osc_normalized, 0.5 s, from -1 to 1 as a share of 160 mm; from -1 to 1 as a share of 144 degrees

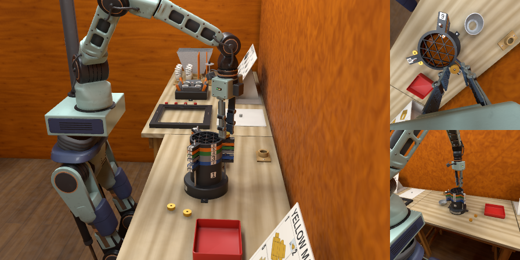R 518 -148 224, 0 0 -100, 53 85 0, 34. Base. Camera 505 -1315 718, -7 92 -39, 100 7 -1

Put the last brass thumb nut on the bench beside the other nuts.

[-0.001, 0.005, 0.009, 0.000, 0.000, -0.395, 0.51, 0.000, 0.000, 0.000]
